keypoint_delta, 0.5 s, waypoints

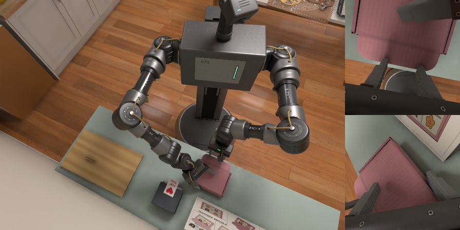R 88 1123 181, 56 79 -27, -74 32 -59, 92. L 152 1122 297, -11 97 -23, -90 0 44, 56. Base. Camera 1181, -6 90 43, 100 7 0

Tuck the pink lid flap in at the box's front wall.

R519492492465536515467512517 L498540498500500500500500500 B500500500
